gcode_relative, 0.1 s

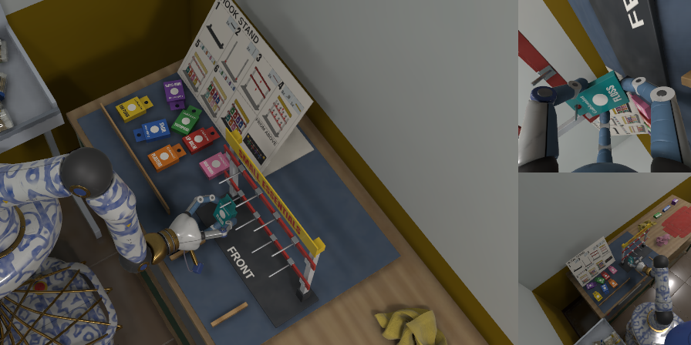R 549 -237 94, 95 5 -30, -19 86 -47, 57, tips 0 -36 147, 31 18 146, -33 19 146. Base. Camera 151 -872 1674, 30 38 -87, 84 -54 5

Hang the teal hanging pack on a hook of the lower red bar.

G91 G1 X-0.3 Y0.9 Z-0.5 A0.0 B0.0 C0.0 S58.0
M100 (index) 2.0 1.0 0.0
M100 (middle) -2.2 0.1 0.1
